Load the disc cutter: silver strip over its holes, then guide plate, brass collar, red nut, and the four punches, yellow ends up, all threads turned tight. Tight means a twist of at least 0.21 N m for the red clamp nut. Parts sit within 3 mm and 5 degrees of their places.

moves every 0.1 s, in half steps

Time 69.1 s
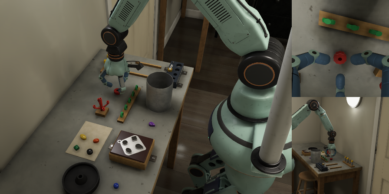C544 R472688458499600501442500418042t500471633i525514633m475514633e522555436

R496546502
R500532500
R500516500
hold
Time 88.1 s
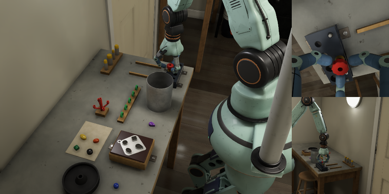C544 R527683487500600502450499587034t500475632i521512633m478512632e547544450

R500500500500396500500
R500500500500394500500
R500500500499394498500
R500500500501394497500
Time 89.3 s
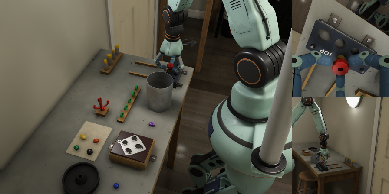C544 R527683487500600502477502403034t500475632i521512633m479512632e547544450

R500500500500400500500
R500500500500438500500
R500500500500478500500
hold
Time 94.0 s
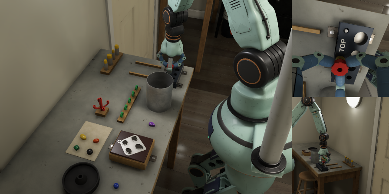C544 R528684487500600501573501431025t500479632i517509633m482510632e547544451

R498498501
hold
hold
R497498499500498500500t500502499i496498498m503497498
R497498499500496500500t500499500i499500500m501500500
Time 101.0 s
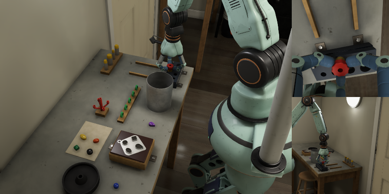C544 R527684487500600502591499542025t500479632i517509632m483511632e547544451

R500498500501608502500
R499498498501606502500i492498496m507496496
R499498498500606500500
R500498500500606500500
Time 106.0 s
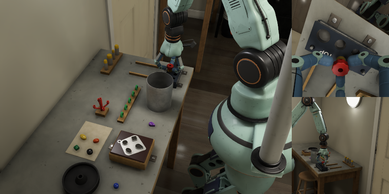C544 R527684487500600502466502406028t500478633i519511633m481511633e547544451

R500502500500510500500t500501500
R500500500500522500500t500504497i493496496m507496496
R500500500500536500500t500509493i486492490m514492490
R500500500498560501500t500513491i481489485m519489485
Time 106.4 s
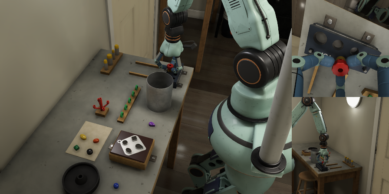C544 R527684487500600502452502413025t500480632i518510632m482510632e547544451

R500500500499582503500i482490486m518490486
R500498500501590502500i482491487m517490488
R500498500500590500500
R500498500500592500500t500511493
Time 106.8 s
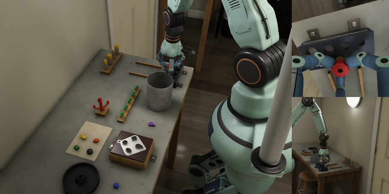C544 R527685487500600502409501459023t500480631i517509631m483510631e546544451

R500498500501592502500
R500498500501592502500
R500498500501594502500
R500498500499592503500
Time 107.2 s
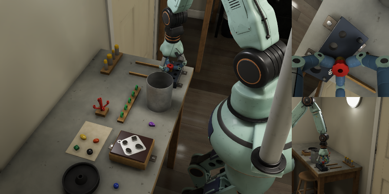C544 R527685487500600502404500528023t500480631i517509631m483510631e546544451

R500498500499588503500
R500498500500574500500
R500498500500556500500
R500498500500548500500
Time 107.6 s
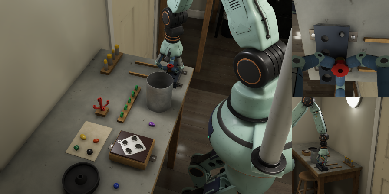C544 R527685487500600502433499574023t500480631i517510631m483510631e546544451

R500498500501546502500
R500498500501544502500
R500498500500546500500
R500498500500546500500
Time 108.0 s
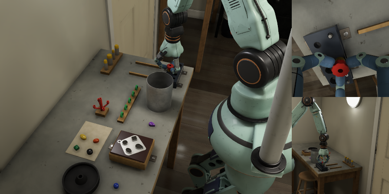C544 R527685487500600502463499593023t500481631i517510631m483510631e546544451

R500498500501544502500
R500498500501544502500
R500498500500546500500
R500498500500546500500
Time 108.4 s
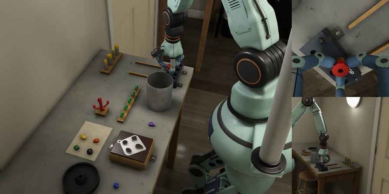C544 R527685487500600502496498600023t500481631i517509631m483510631e546544451

R500498500501546502500
R500498500501546502500
R500498500500546500500
R500498500500546500500
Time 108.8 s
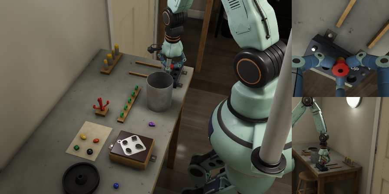C544 R527685487500600502530498595023t500481631i517509631m483510631e546544451

R500498500501546502500
R500498500501546502500
R500498500500546500500
R500498500500544500500t500511494m516489487
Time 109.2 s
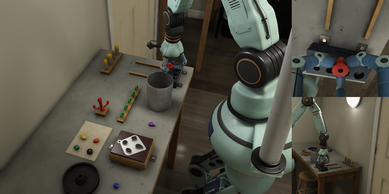C544 R527685487500600502561499579023t500480631i518509632m484510631e546544451

R500498500500546500500
R500498500501546502500
R500498500501544502500
R500498500500534500500
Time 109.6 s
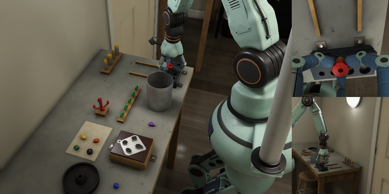C544 R527685486500600502584499555024t500480631i519507632m484512631e547544451

R500498500500522500500
R500498500500516500500i480495487m514485487
R500498500500516500500
R500498500500516500500
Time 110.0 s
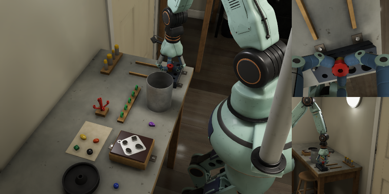C544 R527685487500600502591499542023t500481631i519506631m484512631e546544451

R500498500500518500500i479497487
R500498500500530500500
R500498500500538500500
R500498500500532500500
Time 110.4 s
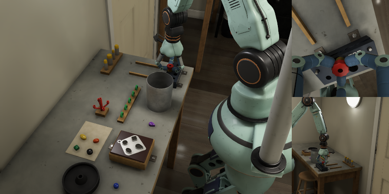C544 R527685487500600501597500523023t500480632i518507631m484511631e546544451

R500498500500522500500t500511493i480497487m514485487
R500498500500518500500
R500498500500516500500
R500498500502516499500
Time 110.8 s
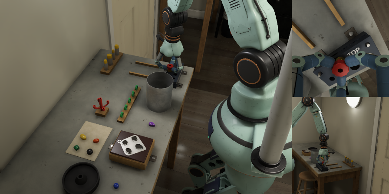C544 R527685487500600501600500509023t500480632i518507631m484511631e546544451

R500498500502518499500i480497488m513484487
R500498500501518502500
R500498500500516500500
R500498500500516500500i479498488m513483487
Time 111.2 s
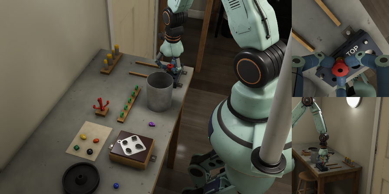C544 R527685487500600502600500498023t500480632i518507631m484511631e546544451

R500498500500518500500
R500498500500518500500
R500498500500518500500
R500498500500518500500
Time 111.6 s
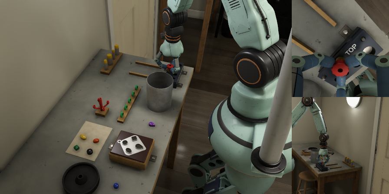C544 R527684487500600502599500486023t500480632i517508631m484511631e546544451

R500500500500494500500
Rm512482487
hold
hold
hold
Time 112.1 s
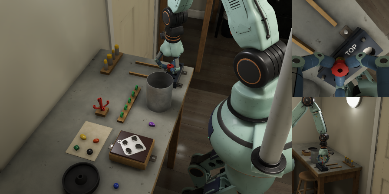C544 R527685487500600502599500489023t500480632i516509631m483509631e547544451

R500500500500518500500
R500500500500532500500
R500500500500526500500
hold
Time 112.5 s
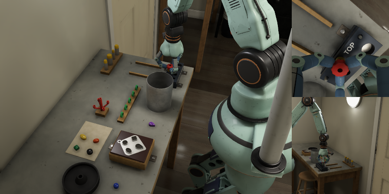C544 R527685487500600502597500475023t500480632i517509631m483509631e546544451

hold
Rt500509495i485497492m511488491
Rt500503498i494499497m504496497
Rt500499500i501500500m499500500
Rt500497500i502502500m497501500
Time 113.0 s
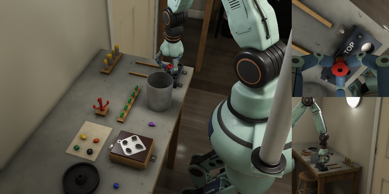C544 R527684487500600502597500475026t500478632i519509632m482511632e547544451

Rt500496500i502503500m496501500
hold
Ri501501500
Ri502501500
R500496500m499501500
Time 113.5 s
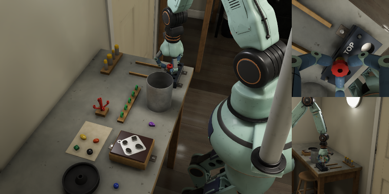C544 R527685487500600502597500474032t500475632i520511632m479511632e546544451

R500480500m499501501
R497462499500496500500t500500501i501501501
R488456502501476502500m500501501
R476464506503456501500
